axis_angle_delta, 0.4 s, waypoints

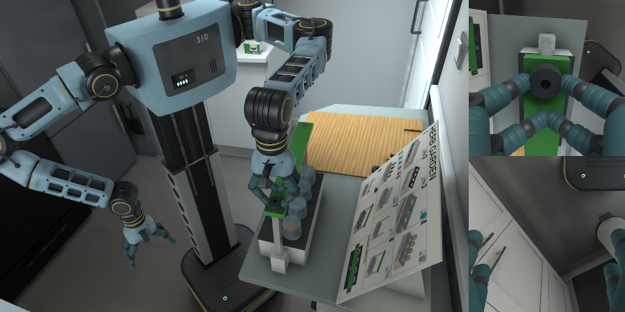R 212 -320 -6, 0 0 -100, 0 100 0, 112, tips 19 -66 131, 19 66 131, -19 66 131, -19 -66 131. L 496 -58 252, 0 1 -100, -81 -58 0, 22, tips 18 18 130, 19 -20 131, -19 -5 126, -19 5 126. Base. Camera 874 -361 761, -68 39 -62, 58 80 -14

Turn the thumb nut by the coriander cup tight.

right position: 0.0 0.0 0.0; rotation: -0.89 0.45 0.01 0.1; index: 0.0 0.0 0.0; middle: 0.0 0.0 0.0
left position: 1.9 0.1 0.0; rotation: 0.00 0.00 -1.00 62.4; gripper: 0.7; thumb: 0.0 -3.3 -1.8; index: 0.0 5.0 -3.9; middle: 0.0 3.2 -2.7; ring: 0.0 -3.3 -2.7
base: 0.0 0.0 0.0
